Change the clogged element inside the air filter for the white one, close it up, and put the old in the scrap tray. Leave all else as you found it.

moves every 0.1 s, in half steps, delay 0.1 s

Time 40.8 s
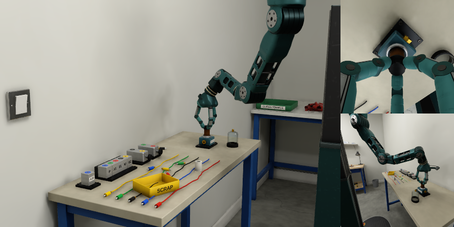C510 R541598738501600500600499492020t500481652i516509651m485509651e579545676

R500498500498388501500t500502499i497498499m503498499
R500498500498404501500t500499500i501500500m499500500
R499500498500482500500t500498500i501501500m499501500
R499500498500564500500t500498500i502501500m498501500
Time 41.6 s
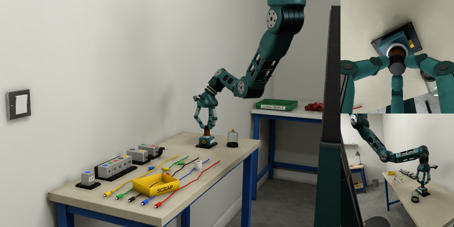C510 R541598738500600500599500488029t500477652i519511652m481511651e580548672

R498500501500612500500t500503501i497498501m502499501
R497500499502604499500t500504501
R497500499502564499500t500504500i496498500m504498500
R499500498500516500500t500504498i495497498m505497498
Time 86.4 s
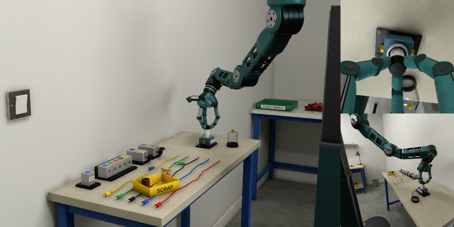C510 R541597738500600500576500565023t500480652i517510653m483510653e575534687

R500500500500588500500t500507496i489494494m512493494
R501500497500608500500t500507497m512493494
R501498497502612499500t500508496i489494494m513493493
R499498498502612499500t500509496i487493494m514492493
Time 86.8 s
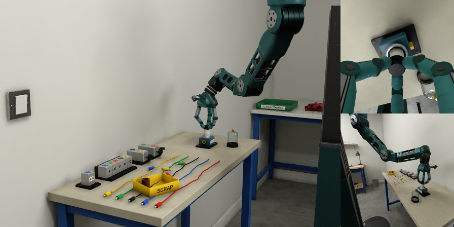C510 R541598738501600500600499499020t500481651i516509652m484509652e579545676

R499500498503612501500t500508497i490494495m511493494
R499500498503612501500t500502499i497498498m504498498
R499498498501596502500t500499500i501500500m499500500
R499498498500520500500t500499500i501501500m499501500
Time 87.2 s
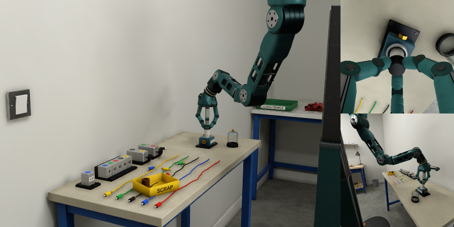C510 R541597738500600499569500428022t500480652i516509652m484510652e579552666

R500500500502438499500t500498500i502501500m498501500
R501500502502396499500t500498500i502501500m498501500
R501500502500388500500t500496500i503502500m496502500
R501500502500388500500t500497500i503502500m496502500
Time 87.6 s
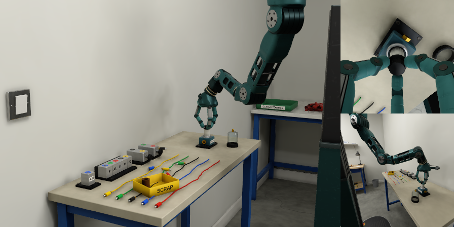C510 R541597738500600500598500481027t500477652i519511652m481511652e580548673

R499500503500388500500t500502501i498499501m502499501
R498500501500388500500
R500498500498396501500i496498500m504498500
R499498498498436501500t500501500i498499499
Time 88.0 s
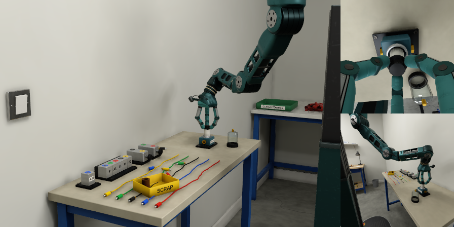C510 R541598738500600500581500559025t500479653i518510653m483510653e576536686

R499498498500476500500t500505498i494496497m506496497
R500500500500496500500t500509496i488493494m512493494
Rt500513494i483490491m517490491
Rt500508497i488493494m512493494
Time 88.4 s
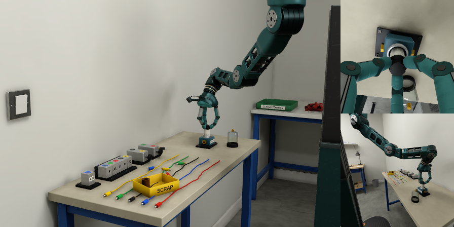C510 R541598738500600500574500567020t500482651i516509652m484509652e575533688

R500498500500508500500t500507497
R500500500502546499500
R500500500502588499500
R500498500500608500500t500508497i488493494
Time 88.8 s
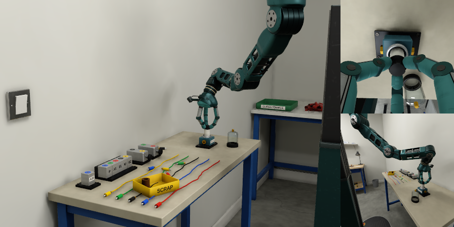C510 R541598738501600500592499539020t500482652i516509652m484509652e578540682

R500498500501612502500t500509496i486492493m514492493
R500500500501612502500t500510495i485491491m516491491
R500500500500612500500t500508496i488493493m513493493
R500500500500612500500t500503499i496498498m504498498
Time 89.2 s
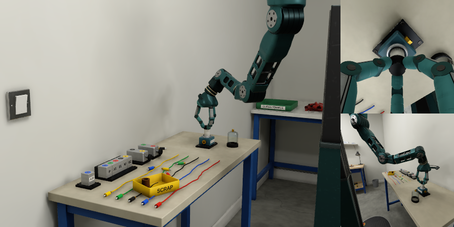C510 R541598738500600500591500458020t500482652i516509652m484509652e580549670

R500500500503596501500t500499500i501500500m499500500
R500498500501518502500t500498500i501501500m499501500
R501500497500436500500t500498500i502501500m499501500
R502500499499396498500t500498500i502501500m498501500
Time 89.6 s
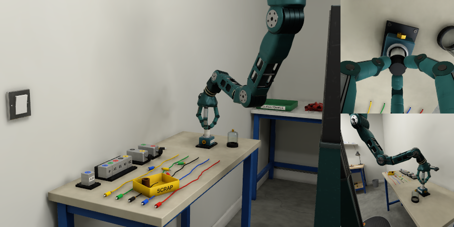C510 R541597738500600500582500443024t500479652i518510652m483510652e580551668

R501502502499388498500t500495500i504502500m495503500
R499500503498388501500t500494500i504502500
R498500501498388501500t500502500i498499500m503498500
R500498500500388500500t500504500m504498500
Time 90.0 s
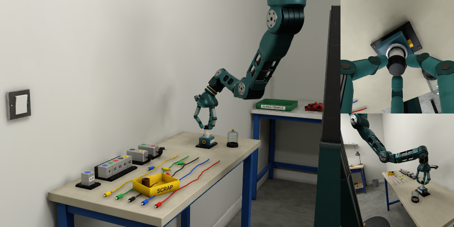C510 R541598738501600500597499523032t500475652i521512652m479512652e578542680

R500498500501396502500
R500498500499436503500t500504500i496498500m503498500
R500498500498484501500t500501500i498499499m502499499
R500500500499542498500t500504498i494496497m507496496
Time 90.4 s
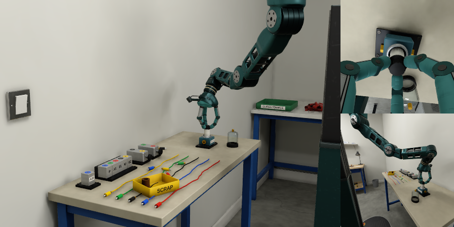C510 R541597738499600500575501566023t500480652i517510652m483510653e576534687

R500500500502588499500t500508496i489493494m512493493
R499500498502608499500t500510495i487493493m514492492
R499500498500612500500t500511495i486492493m515491492
R500500500501612502500i487492493
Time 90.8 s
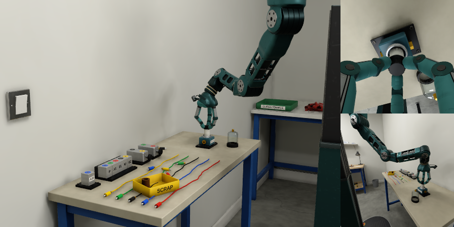C510 R541598738501600500600499499020t500481651i516509651m484509652e579545676

R500500500501612502500t500508497i490494495m511493494
R499500498500612500500t500503499i497498498m504498498
R498500501502596499500t500499500i501500500m499500500
R498500501503520501500t500499500i501501500m499501500
